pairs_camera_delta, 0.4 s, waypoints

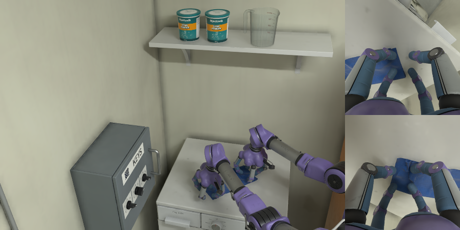R 382 287 1842, -4 73 68, -100 -9 3, 50, tips 0 -35 179, 40 0 178, 0 35 179, -35 0 179. L 164 363 1739, -6 73 68, -50 57 -66, 50, tips 0 35 179, 34 0 179, 0 -35 178, -35 0 179. Camera 2087, -6 -86 -51

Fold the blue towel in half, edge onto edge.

R: position x=+1 y=-2 z=-2 rotation rx=-2.0 ry=-1.3 rz=+2.5 grip=+1 thumb thumb_x=+0 thumb_y=+0 thumb_z=+0 index index_x=-4 index_y=+0 index_z=+2 middle middle_x=+0 middle_y=+0 middle_z=+0 ring ring_x=+0 ring_y=+0 ring_z=+0 | L: position x=-1 y=+1 z=+1 grip=+1 thumb thumb_x=+0 thumb_y=+0 thumb_z=+0 index index_x=+1 index_y=+0 index_z=+0 middle middle_x=+0 middle_y=+0 middle_z=+0 ring ring_x=-1 ring_y=+0 ring_z=+0
